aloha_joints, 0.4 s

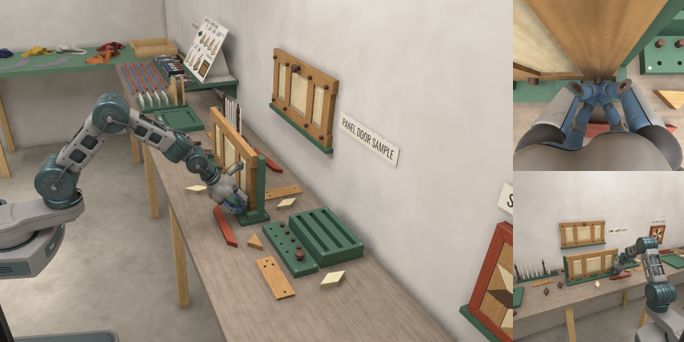R joints -21 16 35 99 -6 12 128, 762 143 48, 54 15 -83, -38 -84 -40, 1, tips 0 -9 159, 13 0 158, 0 10 159, -12 0 160. Torso joints 594. Base. Camera 670 -1103 888, 10 87 -49, 99 -11 2
[-0.372, 0.287, 0.619, 1.728, -0.107, 0.205, 2.229, 0.01, 0.000, -0.009, 0.159, 0.013, 0.000, 0.158, 0.000, 0.010, 0.159, -0.012, 0.000, 0.160, 0.594, 0.000, 0.000, 0.000]

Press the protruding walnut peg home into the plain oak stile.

[-0.364, 0.266, 0.688, 1.616, -0.101, 0.240, 2.241, 0.00, 0.000, 0.000, 0.154, 0.002, 0.000, 0.152, 0.000, -0.003, 0.152, 0.003, 0.000, 0.152, 0.594, 0.000, 0.000, 0.000]
